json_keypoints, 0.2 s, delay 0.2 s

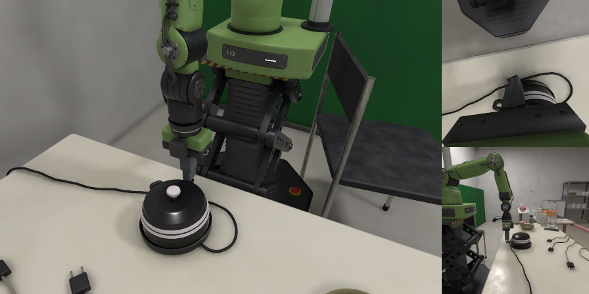R 389 -5 641, 0 0 -100, 0 100 0, 0. Camera 838 277 1116, -73 -33 -60, -42 91 2
{"arm": {"points": [388.7, -5.6, 761.3, 389.0, -15.2, 641.2, 389.0, 4.8, 641.3]}}

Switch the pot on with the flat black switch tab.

{"arm": {"points": [387.8, -5.7, 744.5, 388.2, -15.5, 624.5, 388.2, 4.7, 624.5]}}
